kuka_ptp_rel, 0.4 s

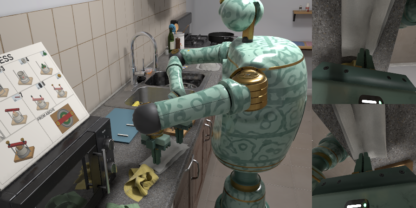R joints 86 22 -114 121 94 -83 60, 294 -63 33, -2 1 -100, 92 -38 -2, 2. L joints 87 31 -112 113 99 -83 -2, 364 115 35, -1 1 -100, -93 37 2, 4. Torso joints 429. Base. Camera 128 1126 726, 20 -90 -39, -98 -21 -4

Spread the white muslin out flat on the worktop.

R: PTP_REL {A1 -0.46, A2 -0.05, A3 -0.14, A4 -0.50, A5 -0.46, A6 0.21, A7 -0.32}
R: GRIP(6.1)
L: PTP_REL {A1 -0.44, A2 -0.08, A3 -0.09, A4 -0.34, A5 -0.48, A6 0.24, A7 -0.17}
L: GRIP(6.9)
